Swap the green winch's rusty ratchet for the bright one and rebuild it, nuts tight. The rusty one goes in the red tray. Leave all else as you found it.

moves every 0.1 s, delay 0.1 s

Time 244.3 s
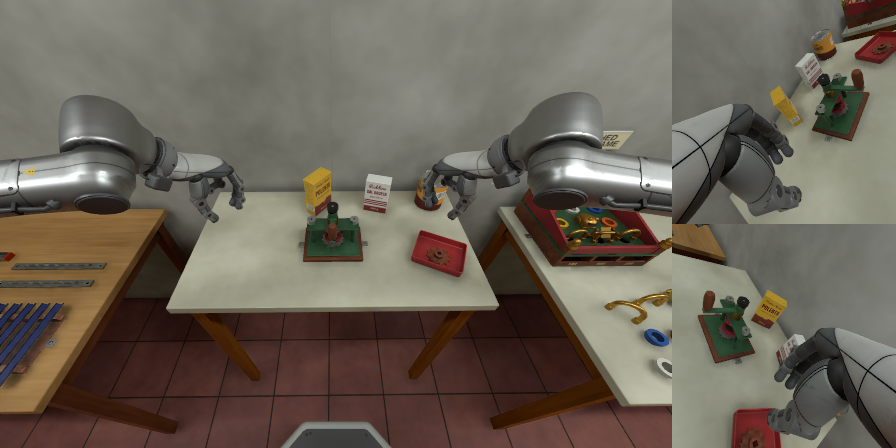C546 R554586351500600500442500581034t514525634i526576636m507576635r489543571e643538281 L440587349500600500444500417037t514476634i526423636m507423636r489457571e352535278 E500546

L500499499
hold
hold
hold
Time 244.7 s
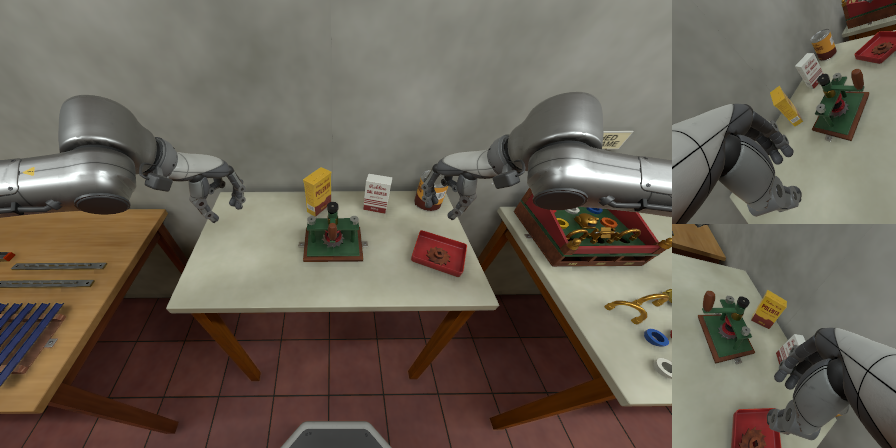C546 R554586351500600500442500581034t514525634i526576636m507576635r489543571e643538281 L440587349500600500444500417037t514476634i526423636m507423636r489457571e352535278 E500546

hold
hold
hold
hold
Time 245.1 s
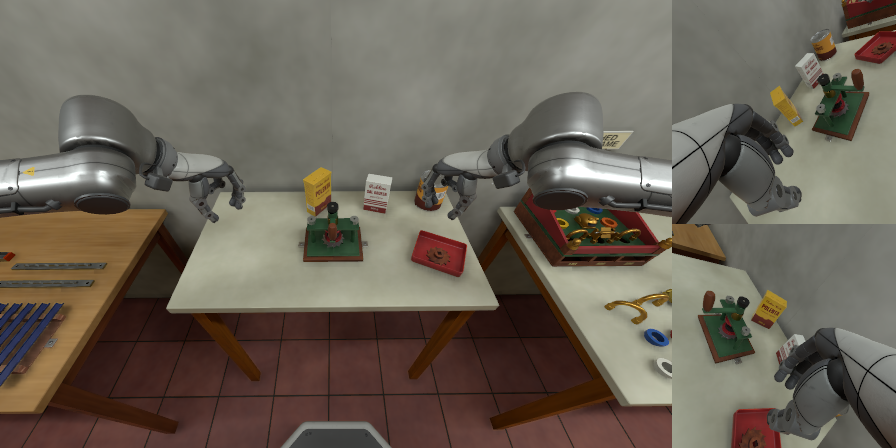C546 R554586351500600500442500581034t514525634i526576636m507576635r489543571e643538281 L440587349500600500444500417037t514476634i526423636m507423636r489457571e352535278 E500546

done
